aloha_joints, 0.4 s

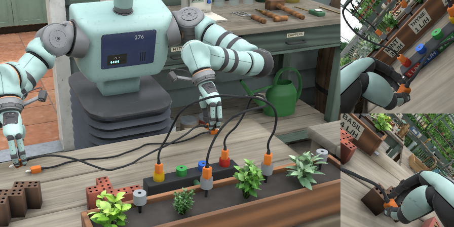R joints 39 51 13 106 73 -109 59, 587 -416 101, 16 3 -99, 96 -21 16, 11, tips 13 24 105, 21 48 105, 5 48 106. L joints 79 43 -49 112 80 -123 117, 576 86 96, 12 -1 -99, -99 -10 -12, 11, tips 13 -25 104, 20 -50 105, 5 -49 105. Torso joints 151. Camera 1627 -474 684, -84 35 -42, 38 92 1
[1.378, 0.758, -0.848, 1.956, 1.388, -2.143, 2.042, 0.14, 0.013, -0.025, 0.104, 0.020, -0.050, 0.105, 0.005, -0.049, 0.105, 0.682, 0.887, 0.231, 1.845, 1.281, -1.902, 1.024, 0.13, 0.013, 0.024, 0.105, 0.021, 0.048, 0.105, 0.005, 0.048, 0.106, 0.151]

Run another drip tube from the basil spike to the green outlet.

[1.312, 0.772, -0.748, 1.999, 1.262, -2.001, 2.144, 0.00, 0.014, -0.041, 0.099, 0.019, -0.042, 0.102, 0.005, -0.041, 0.102, 0.724, 0.808, 0.294, 1.847, 1.217, -1.833, 1.202, 0.00, 0.014, 0.042, 0.099, 0.019, 0.040, 0.102, 0.005, 0.039, 0.102, 0.151]
